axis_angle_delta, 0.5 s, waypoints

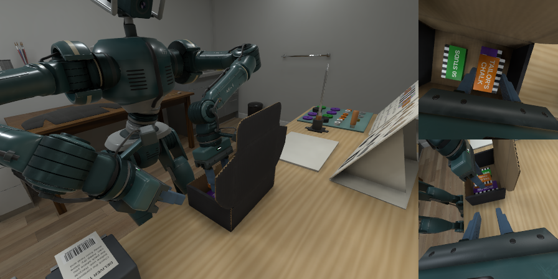R 482 -220 957, -2 71 -70, 100 2 -1, 34. L 463 -40 873, 27 1 -96, 1 -100 -1, 51. Base. Camera 773 -396 1224, -64 65 -41, 73 68 -5

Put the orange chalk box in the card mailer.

right position: 0.0 0.0 0.0
left position: 0.0 0.0 -3.7; rotation: 0.25 -0.31 0.92 0.4; gripper: 3.9
base: 0.0 0.0 0.0
